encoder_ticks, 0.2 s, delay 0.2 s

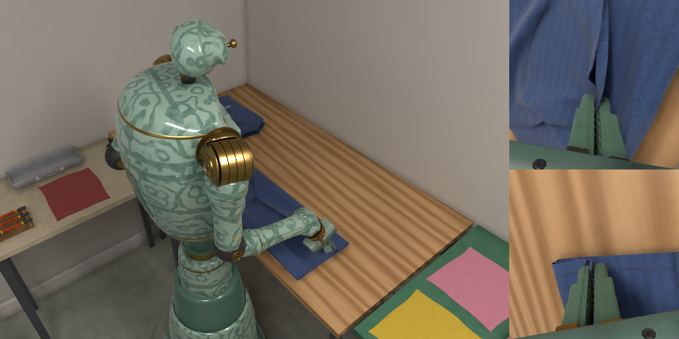R joints -5 -3 -9 88 151 59 77, 411 -187 33, 54 -5 -84, -83 -20 -52, 4. L joints -46 -4 3 113 2 -40 115, 181 270 38, 52 13 -84, -82 -21 -54, 3. Torso joints 510. Base. Camera -252 -1015 1245, 32 70 -64, 91 -42 -2
1989,2017,1948,3048,3760,2714,2926,4,1530,2003,2086,3336,2068,1597,3352,3,510,0,0,2048

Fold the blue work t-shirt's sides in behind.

1990,2017,1948,3046,3761,2713,2926,19,1531,2003,2086,3336,2069,1595,3352,18,510,0,0,2048
